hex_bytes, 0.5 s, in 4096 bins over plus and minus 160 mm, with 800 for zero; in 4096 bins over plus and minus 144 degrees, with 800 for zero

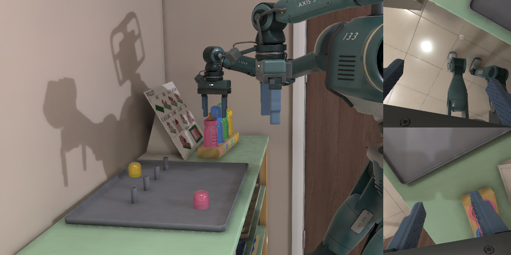R 74 278 1722, -1 100 0, -90 -1 44, 60. L 168 176 1062, 0 100 0, -2 0 100, 110. Base. Camera 468, -1 19 98, 100 3 0

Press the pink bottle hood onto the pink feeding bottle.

DA764096F7FF8007A9744800800800800800800000800800800
